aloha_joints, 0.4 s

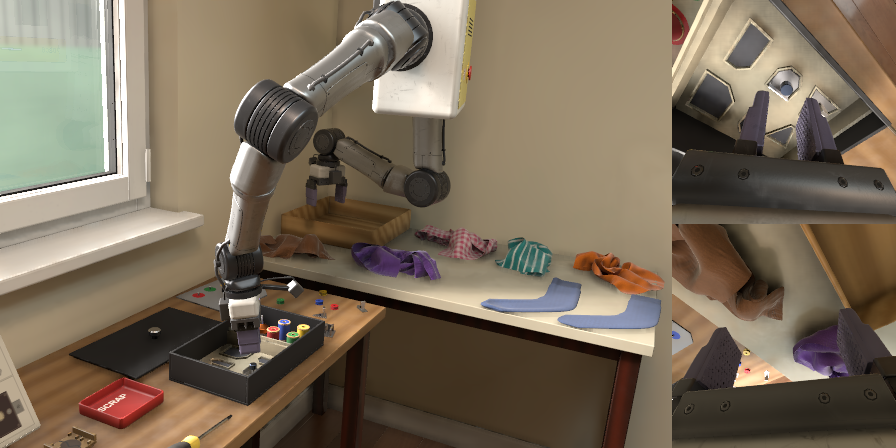R joints -12 -5 18 123 0 -110 20, 291 -312 197, 0 1 -100, -62 -78 -1, 94. L joints 43 66 -109 97 59 -39 -113, 243 419 72, -14 -4 -99, -33 95 0, 30. Torso joints 621. Base. Camera -171 1535 638, 22 -94 -26, -97 -24 6
[0.749, 1.143, -1.906, 1.696, 1.029, -0.674, -1.966, 0.31, -0.213, -0.083, 0.309, 2.151, -0.007, -1.920, 0.349, 1.00, 0.621, 0.000, 0.000, 0.000]

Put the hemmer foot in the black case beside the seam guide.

[0.692, 1.112, -1.858, 1.919, 0.771, -0.828, -1.618, 0.35, -0.213, -0.083, 0.309, 2.152, -0.007, -1.921, 0.350, 1.00, 0.621, 0.000, 0.000, 0.000]
